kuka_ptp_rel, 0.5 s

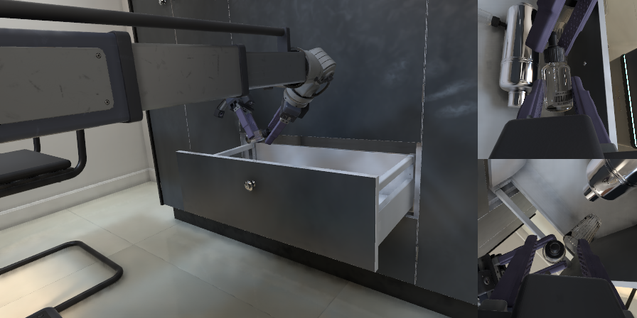R joints -2 167 167 47 -78 51, 829 28 209, 19 72 -67, -75 -34 -57, 48. L joints 4 217 221 41 -109 -73, 819 79 198, -28 -64 -71, -90 -8 43, 31. Torso joints 215. Camera 131 -504 357, 70 67 -24, 67 -74 -9

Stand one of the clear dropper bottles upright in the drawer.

R: PTP_REL {A1 -0.27, A2 -1.6, A3 -1.6, A4 -0.10, A5 0.46, A6 0.14}
R: GRIP(18.0)
L: GRIP(21.4)
